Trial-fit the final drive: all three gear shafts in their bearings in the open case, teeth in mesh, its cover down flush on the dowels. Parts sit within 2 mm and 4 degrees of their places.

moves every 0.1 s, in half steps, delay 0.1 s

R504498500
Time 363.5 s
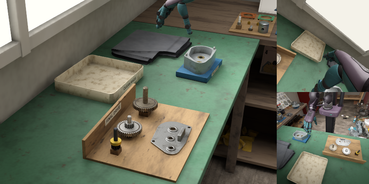C528 R537626607500600500414500551096t515488623i521606624m504606625r487607622l472604602e620527549

hold
Ri501500500r500489501l500498501
Ri502500500m501500500r500458494l502476507
Ri502500500m502500500r502437467l506446496
Rm502500500r503450448l507439468
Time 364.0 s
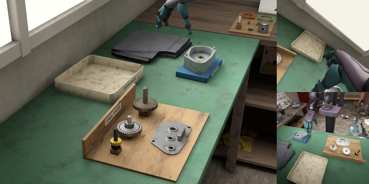C528 R537626607500600500414500551096t515488623i523605624m505606625r487576620l473589608e620526549

Rl505462455
Rl501489465
Rl500500486
Rt500501500i500499500m500499500r500501495l500501494
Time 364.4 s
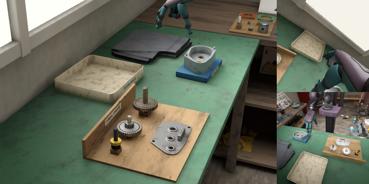C528 R537626607500600500414500551096t515488623i523606624m506606625r490540571l478538564e620526549

R498502494t500512501i500485501m500488500
R493506484500498500500
R484516463t500514501i501487500m500488500r500500499
R473524440500494500500t500512500i501489500m500488500
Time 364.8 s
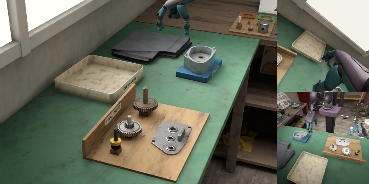C528 R536627605500600500414500551080t515499624i523591625m506595625r490541566l478539560e620527549

R463536418500494502500t500513500i500488500m500488500
R454544401500492502500t500513500i500488500m500488500
R448548391500492500500t500510500i500495500m500489500
R446550387500490500500t500503500i500496500m500495500
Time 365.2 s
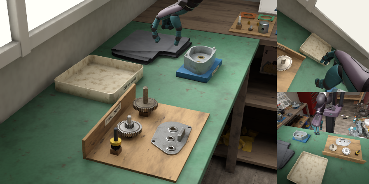C528 R529633592500600500412500548050t515514624i524577625m506581625r490540566l478539560e616529544

R447550385500490500500t500502500m500496500
R447550385500490502500
R447550385500490502500t500509499i500495500m500494499r500500498l500501498
R446550387500490502500t500504500i500498500m500498500r500500499l500500499e464554426
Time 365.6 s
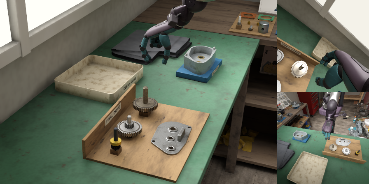C528 R520641575501600500410500543043t515517624i524575625m506576625r490540566l478539560e609535534

R448550389500492500500t501509499i500495500m500496499r500500498l501500498e466558426
R450548393500492500500t500497500i500502500m500502500r500500501l501500501e468560428
R452546397498492500500e472560434
R456548401498492502500e474560438
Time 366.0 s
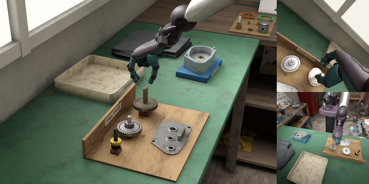C528 R510651554501600501408500538035t515523624i524572625m506573625r490540565l479539559e603544522

R459548409498492502500
R461548416500494502500
R470542432500494500500
R479536453
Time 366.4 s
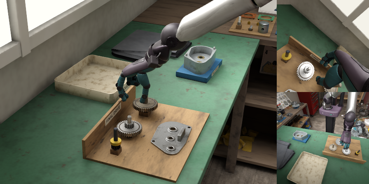C528 R502659538500600500406500534040t515520624i524574625m506574625r490540566l479539560e599554512

R490524473
hold
hold
R502498500500500502500
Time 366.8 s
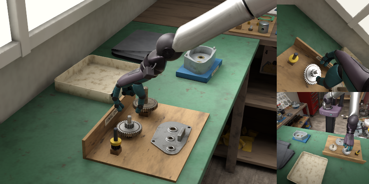C528 R500663533501600500406500533040t515520624i524574625m506574625r490540566l479539560e596560508

hold
hold
R504508500
R504518502
R504536502
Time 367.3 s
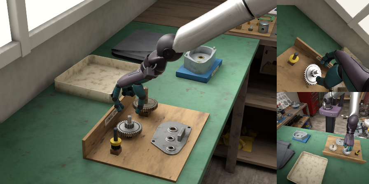C528 R500664533500600500406500533040t515520624i524574625m506574625r490540566l479539560e596560508

R502546502
R502550500
R502544502
R504536500
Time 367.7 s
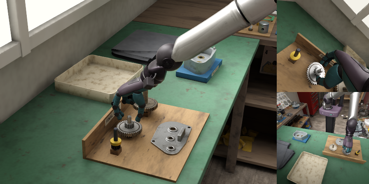C528 R500672533500600500406500533040t515520624i524574625m506574625r490540566l479539560e593563508

R504526500
hold
hold
hold
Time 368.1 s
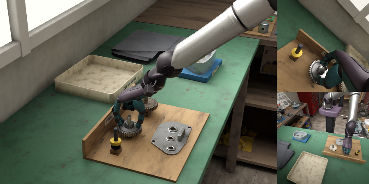C528 R500676533500600500406500533040t515520624i524574625m506574625r490540566l479539560e591566509

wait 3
R504496502
hold
hold
R502498500500498500500
R502498500
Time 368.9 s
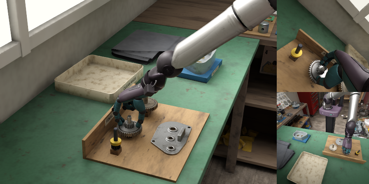C528 R500676534500600500406500533040t515520624i524574625m506574625r490540566l479539560e591566509

hold
hold
Rt500505500i500495500m500496500
hold
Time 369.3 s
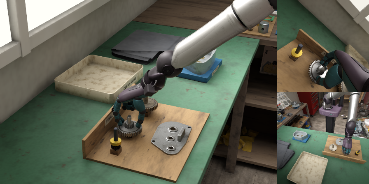C528 R500676533500600500405500532040t515520624i524574625m506574625r490540566l479539560e591565509

Ri500495500m500496500
Rt500503500i500495500m500496500
Rt500503500i500495500m500496500
Rt500503500i500495500m500496500
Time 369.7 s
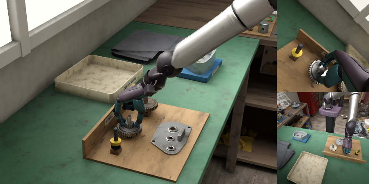C528 R500676533500600500405500532028t515525624i524567626m506569625r490540566l479539560e591565509

Rt500503500i500500499m500496500
Rt500499500m500496500
Rt500501500i500497500m501500500
Rt501512497i499491499m500496498r500500499l500500499
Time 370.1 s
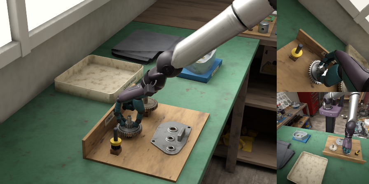C528 R500676533500600500405500532025t515526624i524567625m506565625r490540566l479539560e591565509

Rt502521494i498487497m500491496r500500497l500500497
Rt502521493m499490496
Ri498487496r500500497l501500497
Rr500500497l501501498
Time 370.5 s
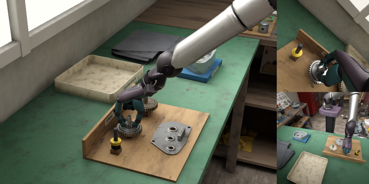C528 R500676533500600500405500532021t516529624i524565626m506565625r490540563l479539557e591565509

Rt501520494m500490497l501501498
Rt501521494i498486496r500500497l500500498
hold
Rt502522493m500490496r500500497l500500498
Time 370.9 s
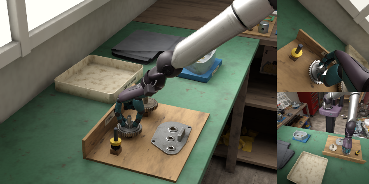C528 R500676533500600500405500532021t515529624i525565626m506564625r490540561l479540554e591565509

Rt502524491i497486495l500501498
R504492500m500490495r499501498
R502482500i497485495m500489495l500501499
R502466500t502525491l500501499
R502450502t504527490i497482494m500489496r500501499
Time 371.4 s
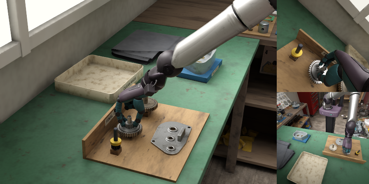C528 R500675533500600500405500532020t514529624i525565626m506563624r490541557l479541552e591565509

R504444502t504528489m500489495
R502446502r500501499
R502462500r500501499
hold
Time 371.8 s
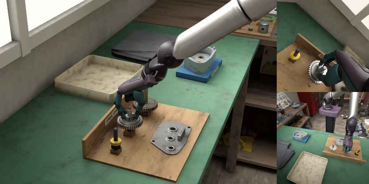C528 R500669534500600500405500532019t514529624i525564626m507563625r490542557l478542551e595561509

hold
hold
R502482502
R504466506
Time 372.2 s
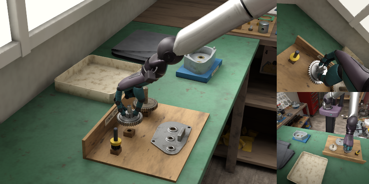C528 R500666533500600500405500532019t514529624i525564626m507563624r490542556l478542551e595560509

R511442517t506528488i496482493r500501500
R520424531500502500500
R533420554
R546426577500504502500
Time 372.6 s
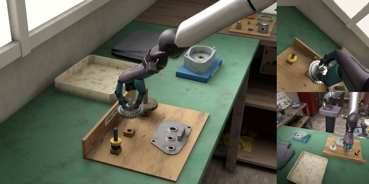C528 R501659536500600500405500532019t515529624i525564626m507563624r490543556l478542551e598555511

R557442593
R562456606498504502500
R566470612
R567478618500504500500
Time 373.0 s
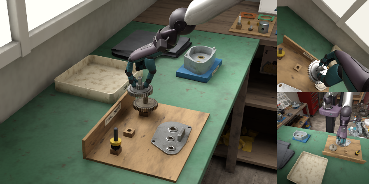C528 R510648550499600500406499534019t516529624i525564626m507563624r490543556l478542551e604543521

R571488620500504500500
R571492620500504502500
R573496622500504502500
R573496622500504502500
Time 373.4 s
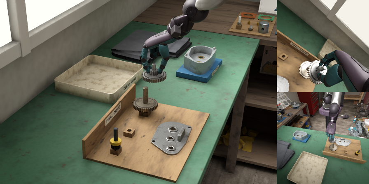C528 R519647567499600500407499536019t516529624i525564626m507563624r490543556l478542551e608534539

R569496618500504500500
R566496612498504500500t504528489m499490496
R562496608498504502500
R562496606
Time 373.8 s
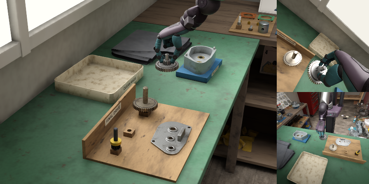C528 R531647587498600499408498538019t516529624i525564626m507563624r490543556l478542551e613529560

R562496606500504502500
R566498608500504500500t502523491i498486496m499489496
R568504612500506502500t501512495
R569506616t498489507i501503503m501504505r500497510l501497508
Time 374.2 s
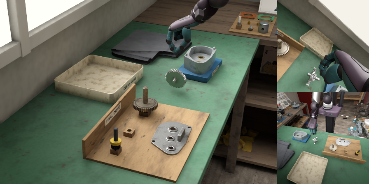C528 R542646607497600499408498540000t517547618i523554623m506553621r490543556l478542551e622528578

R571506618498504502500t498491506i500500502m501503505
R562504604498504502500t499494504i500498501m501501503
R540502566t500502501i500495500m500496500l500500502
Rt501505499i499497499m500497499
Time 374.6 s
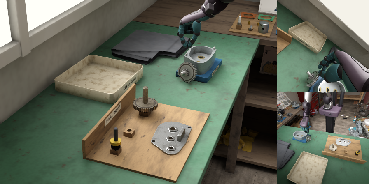C528 R552647624496600499409497542001t515540624i524555626m506555625r490540565l479539558e634530594

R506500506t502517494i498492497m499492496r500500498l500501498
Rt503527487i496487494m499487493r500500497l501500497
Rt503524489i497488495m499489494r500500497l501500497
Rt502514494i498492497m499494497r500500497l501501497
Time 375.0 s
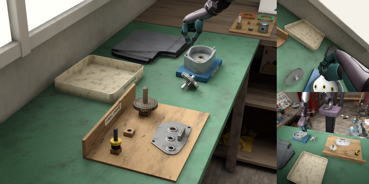C528 R555648630496600498410497543000t515545623i523552625m506551624r490540564l479539557e637531597

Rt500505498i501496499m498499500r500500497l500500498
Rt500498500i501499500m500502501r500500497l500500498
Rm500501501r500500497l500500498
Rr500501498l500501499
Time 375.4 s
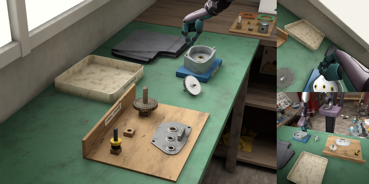C528 R555648630496600498410497543000t515544623i524552626m506551625r490540561l479539554e637531597

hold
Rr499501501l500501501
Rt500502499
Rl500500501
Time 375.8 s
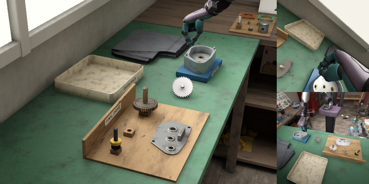C528 R555648630496600498410497543000t515543623i524552626m506551625r490541559l479540553e637531597

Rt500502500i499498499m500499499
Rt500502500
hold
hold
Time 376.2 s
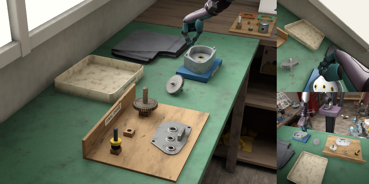C528 R555648630496600498410497543000t515543623i524552625m506551625r490541560l478540554e637531597

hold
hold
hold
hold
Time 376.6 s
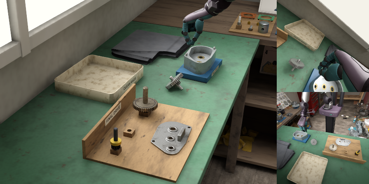C528 R555648630496600498410497543000t515543624i524552625m506551624r490541560l478540554e637531597

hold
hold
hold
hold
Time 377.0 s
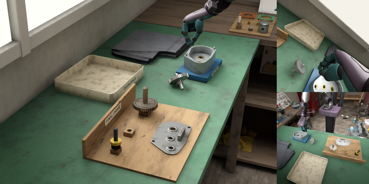C528 R555648630496600498410497543000t515543624i524552625m506551624r490541560l478540554e637531597

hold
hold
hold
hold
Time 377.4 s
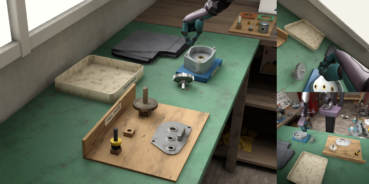C528 R555648630496600498410497543000t515543624i524552625m506551624r490541560l478540554e637531597

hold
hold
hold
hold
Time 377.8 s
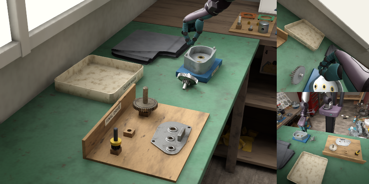C528 R555648630496600498410497543000t515543624i524552625m506551624r490541560l478540554e637531597

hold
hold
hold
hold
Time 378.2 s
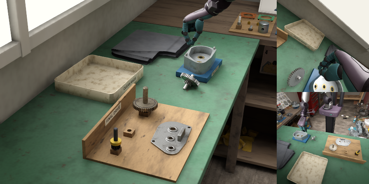C528 R555648630496600498410497543000t515543624i524552625m506551624r490541560l478540554e637531597

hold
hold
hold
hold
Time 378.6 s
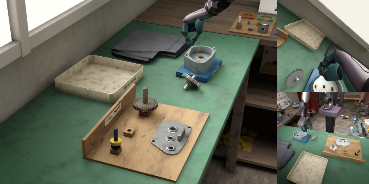C528 R555648630496600498410497543000t515543624i524552625m506551624r490541560l478540554e637531597

hold
hold
R500500496500496498500t500501500i500499500m500501500r500500501l501500501
R498502494500492494500t500493501i501506501m501508501r500500502
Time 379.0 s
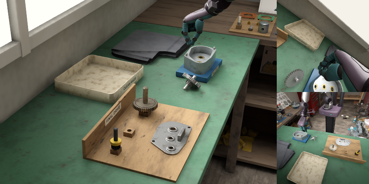C528 R555648630496600498410497543000t515543624i524552625m506551624r490541560l478540554e637531597

R495506488501486488500t500483501i501514500m501515501r501498503l500500502
R491510483503480482500t500481501i500516500m500517501r500498504
R487514475503472476500i499513499m500512500r500499503l500500502
R486518473504468472500
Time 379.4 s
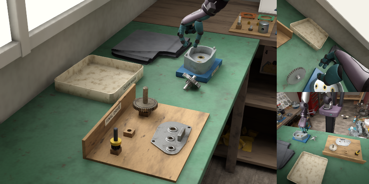C528 R554649628503600499406504535025t515527625i524566626m506567625r490539564l478540556e633531595

R486520471502464470500r500501501l500500502
R486520471502464470500r500501501
R488518471504464470500
R488520471504464470500l501499501
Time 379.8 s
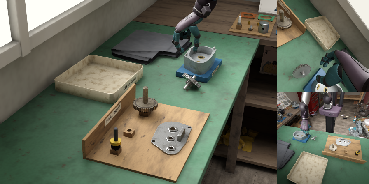C528 R552653623520598502403520515032t515523625i524571625m506571625r490540566l478540559e623532592

R486520469504464470500
R486520469504464470500
R486520469504464470500
R486520469504464470500
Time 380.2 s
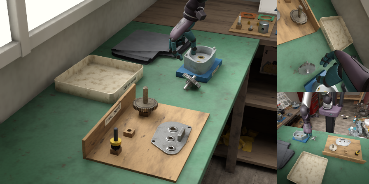C528 R550656619536593511407537495033t515523625i524571625m506571625r490540566l479539559e615535590

R486520469502464470500
R486522469502464470500
R488522469502464470500
R488522469504466470500
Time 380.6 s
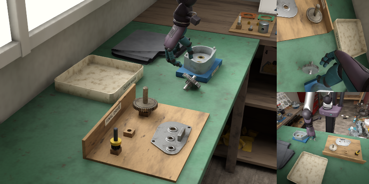C528 R548659615547586519416551479033t515523625i524571625m506571625r490540566l479539559e606540589

R490524471504468472500
R489528475503472476500
R493530482501478482500
R497530488501486488500
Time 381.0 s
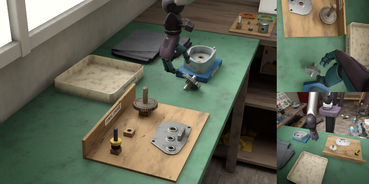C528 R546663610556577531431564466033t515523625i524571625m506571625r490540566l479539559e597545588

R500520494
R502510498
hold
hold
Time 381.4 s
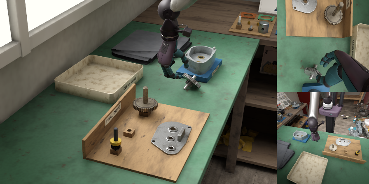C528 R546667609558574535437568462033t515523625i524571625m506571625r490540566l479539559e593549588

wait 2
R510508505
R518516509
R525526515
R527532518
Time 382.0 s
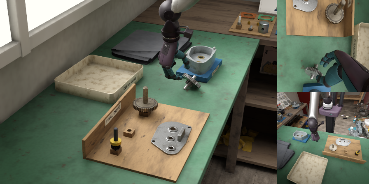C528 R547669609558574535437568462033t515523625i524571625m506571625r490540566l479539559e593549588

R527532518
R525528513
R518516509
hold
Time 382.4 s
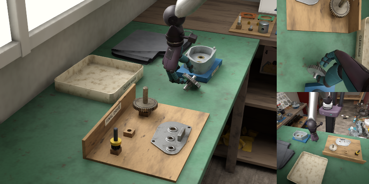C528 R551674612558574534437568462033t515523625i524571625m506571625r490540566l479539559e593551590

hold
hold
Rt500506499i500496500m500495500
hold
Rt500506500m500495500
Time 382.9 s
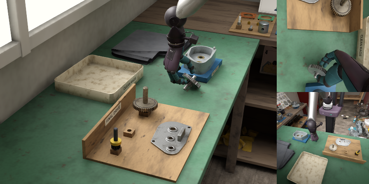C528 R552675613558574535437568462028t515526624i524569625m506568625r490540566l479539559e593551591

Ri500496500m500495500
Rt500503500m500495500
Rt500504500i500496500m500495500
Rt500505500i500496500m500495500
